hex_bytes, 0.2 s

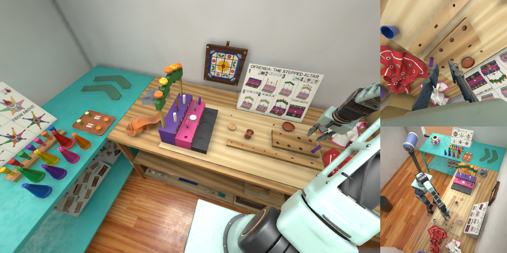R 612 591 406, 20 96 19, -69 0 73, 32. Base. Camera 751, 0 79 62, 100 0 0

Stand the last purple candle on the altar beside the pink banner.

7DA62C93A80680181CC4E800800800
